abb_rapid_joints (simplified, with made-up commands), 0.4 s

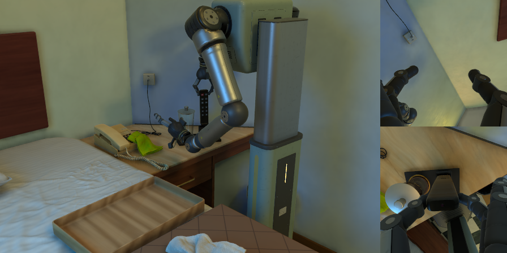R joints 101 25 -125 103 -60 -5 -80, 522 -157 262, 12 -7 -99, -40 -92 2, 41, tips 0 -31 145, 23 83 144, 0 28 147, -23 80 145. L joints -35 0 -7 92 6 49 -116, 403 195 219, 96 -1 28, -11 90 42, 81, tips 0 50 145, 23 -102 129, 0 -48 147, -23 -101 131. Torso joints 865. Base. Camera -1055 1197 809, 74 -59 -34, -62 -78 -1
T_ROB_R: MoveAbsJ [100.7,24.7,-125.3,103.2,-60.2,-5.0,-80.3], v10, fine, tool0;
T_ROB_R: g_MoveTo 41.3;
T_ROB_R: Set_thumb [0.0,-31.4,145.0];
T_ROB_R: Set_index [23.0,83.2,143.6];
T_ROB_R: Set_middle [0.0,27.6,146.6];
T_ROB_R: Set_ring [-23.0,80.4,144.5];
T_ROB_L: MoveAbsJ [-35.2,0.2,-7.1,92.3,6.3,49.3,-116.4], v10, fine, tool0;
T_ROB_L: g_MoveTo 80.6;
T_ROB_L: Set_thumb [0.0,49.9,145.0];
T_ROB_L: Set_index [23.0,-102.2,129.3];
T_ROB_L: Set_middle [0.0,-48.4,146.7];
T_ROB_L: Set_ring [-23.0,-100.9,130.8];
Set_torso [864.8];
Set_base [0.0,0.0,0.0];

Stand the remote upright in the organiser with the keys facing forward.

T_ROB_R: MoveAbsJ [100.2,24.6,-125.5,102.9,-59.9,-5.4,-80.5], v20, fine, tool0;
T_ROB_R: g_MoveTo 26.5;
T_ROB_R: Set_thumb [0.0,-17.8,142.0];
T_ROB_R: Set_index [23.0,87.5,141.3];
T_ROB_R: Set_middle [0.0,6.7,140.6];
T_ROB_R: Set_ring [-23.0,80.8,144.3];
T_ROB_L: g_MoveTo 79.7;
T_ROB_L: Set_thumb [0.0,48.7,145.2];
T_ROB_L: Set_middle [0.0,-48.3,146.8];
T_ROB_L: Set_ring [-23.0,-103.2,128.5];
Set_base [0.1,-0.1,0.0];
